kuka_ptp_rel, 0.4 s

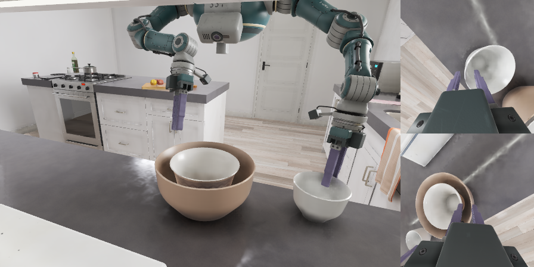R joints 57 20 -85 91 -143 74 -61, 396 -40 183, 40 6 -92, -61 -73 -31, 22. L joints 47 50 -81 52 88 -46 59, 358 367 82, 13 -7 -99, 86 -49 15, 33. Torso joints 851. Camera 939 226 391, -88 -32 -36, -35 94 2

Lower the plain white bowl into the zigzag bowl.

R: PTP_REL {A1 -0.29, A2 17.62, A3 0.83, A4 18.03, A5 1.48, A6 0.68, A7 -0.08}
R: GRIP(75.2)
L: PTP_REL {A1 0.02, A2 -0.05, A3 0.00, A4 -0.11, A5 0.02, A6 0.00, A7 -0.06}
L: GRIP(0.1)
